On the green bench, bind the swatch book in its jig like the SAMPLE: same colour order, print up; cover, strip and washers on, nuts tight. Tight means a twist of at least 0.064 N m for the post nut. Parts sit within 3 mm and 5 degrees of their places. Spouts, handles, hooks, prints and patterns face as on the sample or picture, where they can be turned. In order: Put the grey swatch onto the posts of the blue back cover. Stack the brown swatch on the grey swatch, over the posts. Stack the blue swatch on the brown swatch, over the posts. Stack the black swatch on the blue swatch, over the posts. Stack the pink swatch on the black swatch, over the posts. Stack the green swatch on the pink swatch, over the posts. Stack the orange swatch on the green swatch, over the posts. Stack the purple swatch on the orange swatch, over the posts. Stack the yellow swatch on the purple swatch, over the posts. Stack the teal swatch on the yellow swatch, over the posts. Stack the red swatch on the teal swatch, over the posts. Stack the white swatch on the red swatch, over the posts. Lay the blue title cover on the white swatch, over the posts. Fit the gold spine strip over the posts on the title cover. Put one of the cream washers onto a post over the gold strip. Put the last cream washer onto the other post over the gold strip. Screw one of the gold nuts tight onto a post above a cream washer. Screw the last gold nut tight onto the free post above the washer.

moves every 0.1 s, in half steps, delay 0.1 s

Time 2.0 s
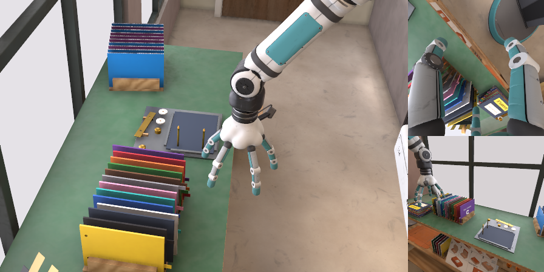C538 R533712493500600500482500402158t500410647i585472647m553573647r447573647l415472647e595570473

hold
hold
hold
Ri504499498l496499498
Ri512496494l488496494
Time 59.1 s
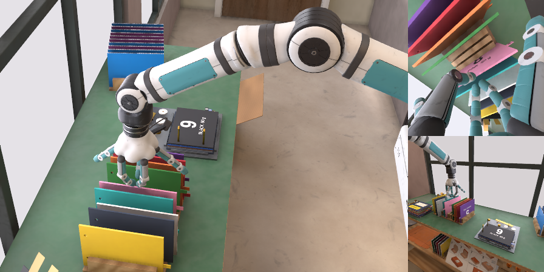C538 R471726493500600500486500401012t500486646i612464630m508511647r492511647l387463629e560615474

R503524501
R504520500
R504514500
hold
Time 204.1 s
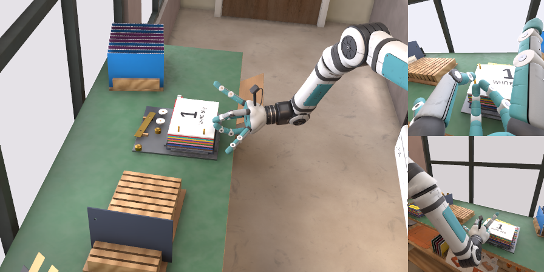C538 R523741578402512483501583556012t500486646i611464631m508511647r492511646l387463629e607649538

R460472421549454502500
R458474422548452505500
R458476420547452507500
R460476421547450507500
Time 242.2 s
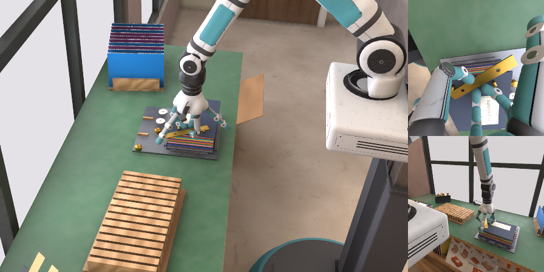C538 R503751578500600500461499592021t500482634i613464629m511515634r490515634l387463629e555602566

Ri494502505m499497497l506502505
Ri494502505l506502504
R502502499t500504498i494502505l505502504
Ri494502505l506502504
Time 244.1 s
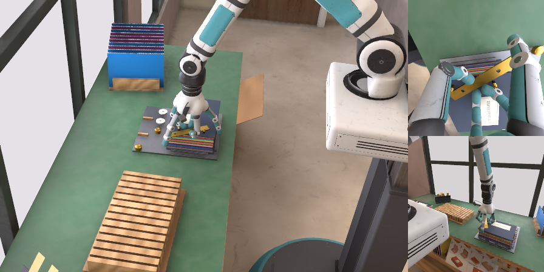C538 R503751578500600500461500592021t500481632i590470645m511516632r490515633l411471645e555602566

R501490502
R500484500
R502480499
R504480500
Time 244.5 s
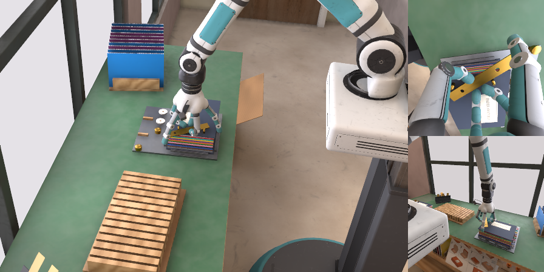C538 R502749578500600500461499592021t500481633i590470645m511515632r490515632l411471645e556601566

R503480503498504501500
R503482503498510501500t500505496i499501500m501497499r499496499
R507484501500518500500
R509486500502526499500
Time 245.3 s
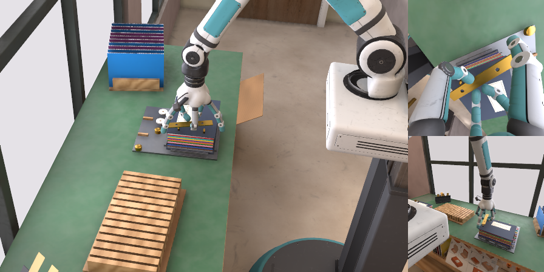C538 R505744579500600501491499600021t500481633i589471645m511515632r490515632l411471645e560597565

R509496500503526501500
R505496502503518501500
R503498501500510500500
hold
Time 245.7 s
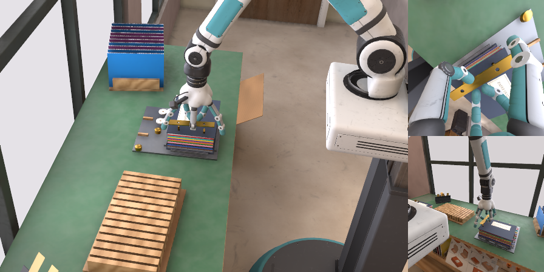C538 R506744579500600502508498600021t500481633i589471645m511515632r490515632l411471645e561596565

hold
hold
R505504502492498508500
R505508502486498513500
R504510505
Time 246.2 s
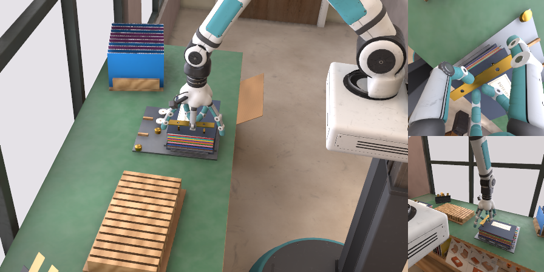C538 R506744578498600499509501600021t500481633i589471645m511515632r490515632l411471645e561596566

R502510504
R500510500
R502508499
R504508500
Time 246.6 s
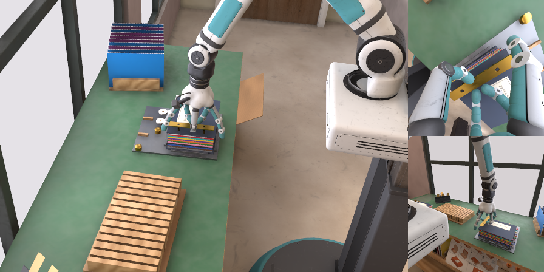C538 R506747579495600495508505600021t500481633i589471645m511515632r490515632l411471645e560597568

R503506501t500506495m501497500r499496499
R503506501
R503506501
R503508501m497499497
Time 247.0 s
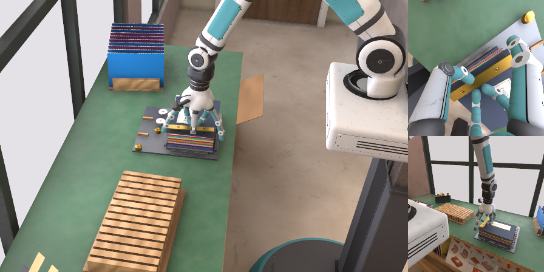C538 R506749579495600495508505600021t500482632i589471645m512514633r489515633l411471645e559598568

R503506501
hold
R503500501
Rt500504498m500500501r501494497
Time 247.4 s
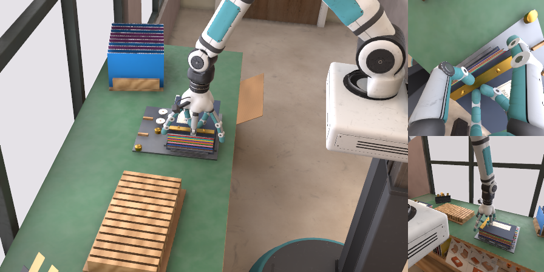C538 R506750579495600495508505600019t500482632i589471645m509513630r489516634l411471645e558599568

hold
Rt500503498r501496497
Rt500501499m500500499r500499499
Rt500500499r500501500
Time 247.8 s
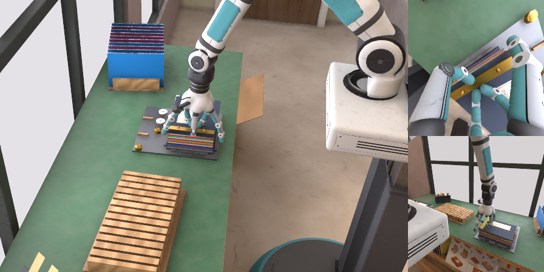C538 R506750579495600495508505600019t500482632i589471645m509513631r489516634l411471645e558599568

Rt500499499m501501499r499501500
hold
Rt500495501i511496494m504505502r497504500l489497494
Rt500494501i513496492m504506502r497505499l487496492
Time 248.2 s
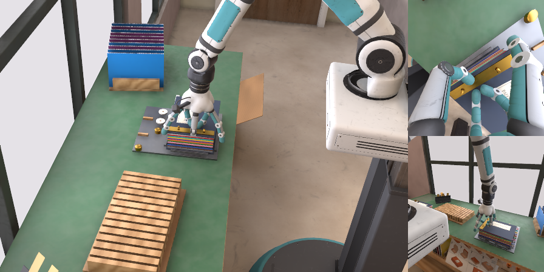C538 R506750579495600495508505600021t500481631i589471645m510513630r488516634l411471645e558599568

Rt500495501i516495490m504506502r497504499l484495490
Ri514495490l486496490
Ri510496492r499500500l490497492
Ri506498495m501501501l494498495
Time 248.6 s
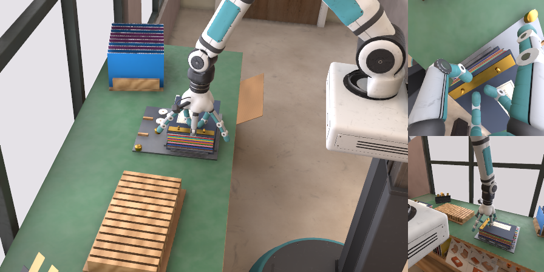C538 R506750579495600495508505600033t500475632i606466635m514520632r485521633l394466635e558599568

hold
Ri502500498
R501492502i501500499
R501486502498502501500
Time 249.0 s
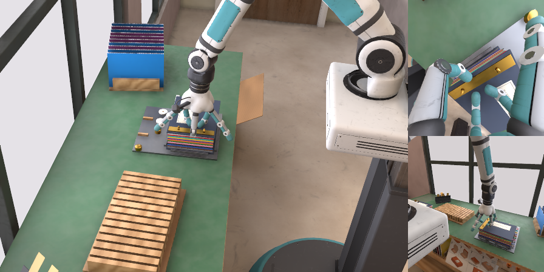C538 R506750579495600495508505600034t500475632i612464630m515520633r485520633l388464629e558599568

R500482504498508501500
R496480506499516498500
R489478514500528496500
R479478522500538496500
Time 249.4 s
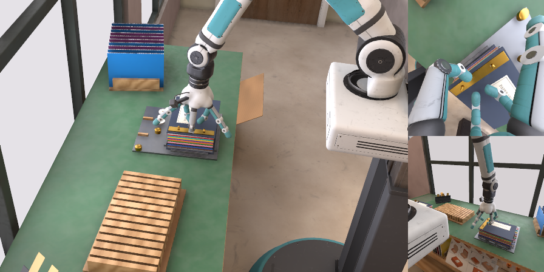C538 R505746580495600495517506598034t500475632i612464629m515520633r485520633l388464630e560597568

R467480534499548494500
R458484543499558492500
R450488550500564491500
R446492552503566492500
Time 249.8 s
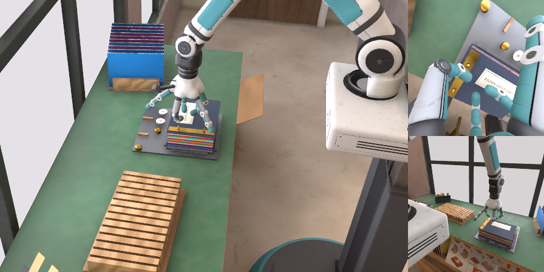C538 R497743587499600496554504584034t500475632i612464629m515520633r485520633l388464630e559599570

R445500555503564492500
R444506556505564491500
R444514556506566489500
R446522552506566489500
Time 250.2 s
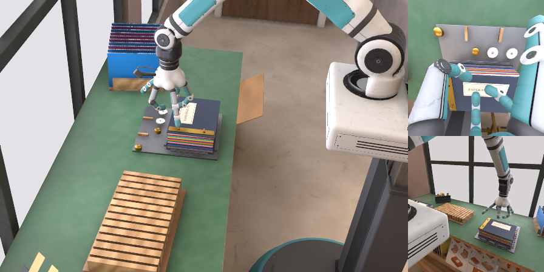C538 R485743599505600498587497549034t500475632i612464629m515520633r485520633l388464630e553609575

R453532547507560490500
R461536539508554492500
R473542527507544495500
R483542516505534496500
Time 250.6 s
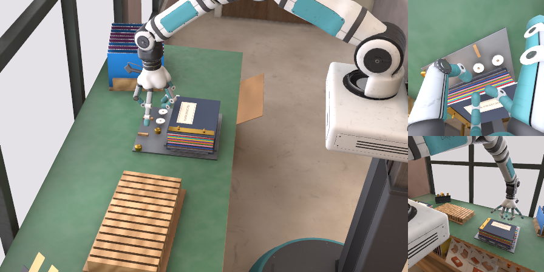C538 R475751609512599499599488507034t500475632i612464629m515520633r485520633l388464630e545626580

R492534508503522497500
R497522503504512498500
R501508502503506501500
R502502499
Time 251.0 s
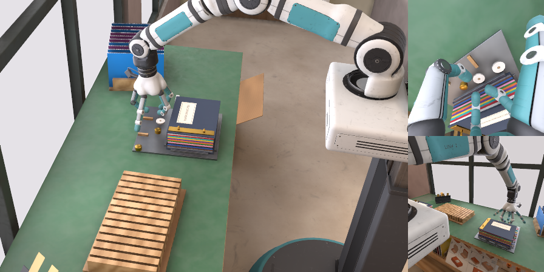C538 R473758611514599499599486492034t500475632i612464629m515520633r485520633l388464630e542636581

hold
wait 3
R502496499
hold
hold
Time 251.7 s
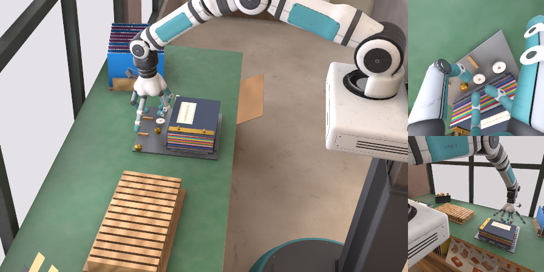C538 R473758611514599499599486491034t500475632i612464629m515520633r485520633l388464630e542636581

hold
Rt500502502m499498500r501499500
hold
Rt500502502
Rt500502502m499499501r501499501
Rt500502502
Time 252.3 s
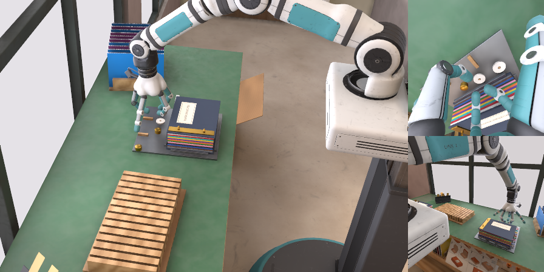C538 R473758611514599499599486491031t500477635i612464629m514519633r486519633l388464630e542636581

Rt500502502m500500501
Rt500502502m500501501r500500501
Rt500502502
Rt500502502m501501501
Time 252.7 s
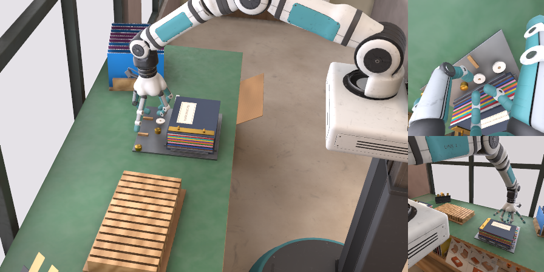C538 R473758611514599499599486491029t500480637i612464629m514519634r486519634l388464630e542636581

Rt500502502r500501501
Rm501501501
Rt500502501
Rt500504503m501501502r499501502
hold
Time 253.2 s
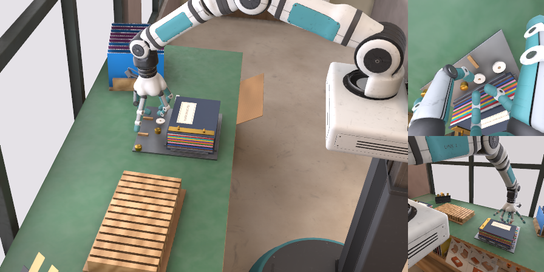C538 R473758611514599499599486491029t500482640i612464629m514520635r486520635l388464630e542636581

Rt500503502r499501502
Rt500505501m501501502r499501502
Rt500506500r499501502
Rt500507498r499501502
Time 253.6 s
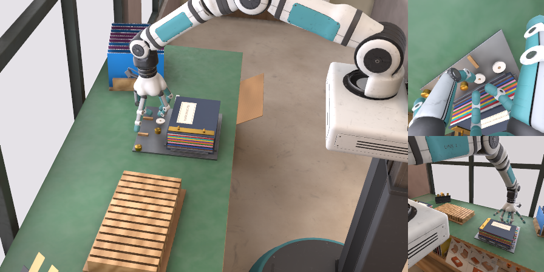C538 R473758611514599499599486491028t500486643i612464629m516521637r485521638l388464630e542636581

Rt500508497m501501502r499501502
Rt500507498r499502502
Rt500504501m501501502r499502502
Rt500501502m501502502r499502502
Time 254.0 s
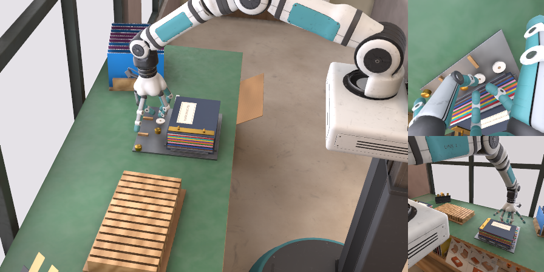C538 R473758611514599499599486491024t500496641i612464629m517523640r483523640l388464630e542636581

Rt500498503r499502502
Rt500497504m501502502r498502502
hold
Rt500499501m501502502r498502502
Rm501502502
Rr499502502
Rm501502501r499502501
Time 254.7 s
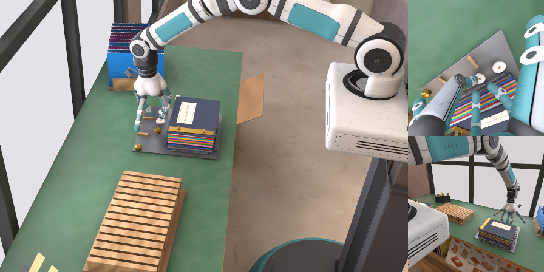C538 R473758611514599499599486491032t500494645i612464629m519527644r480527645l388464630e542636581

Rm501502501r499502501
Rm501502501r499502501
Rm501501501
Rm501501501
Rm501501501
Rm501501501
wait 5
R504510498
R505522498499500498500
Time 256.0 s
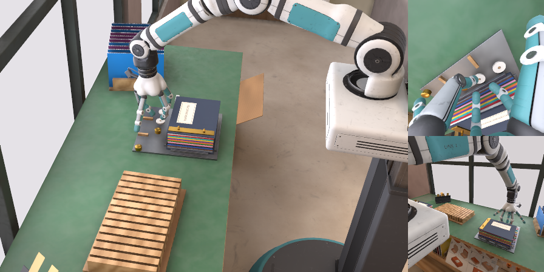C538 R473758611513599499599486491037t500494645i612464629m521530646r479530646l388464630e542636581

R504524498
R503520501
R503516501
R503512501
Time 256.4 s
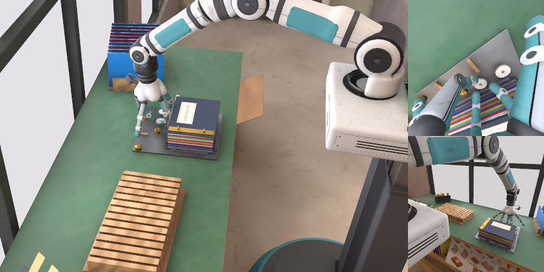C538 R473764610515599499599485491037t500494645i612464629m521530646r479530646l388464630e541641582

R504508500
R506506499
R506502499
Rt500499501
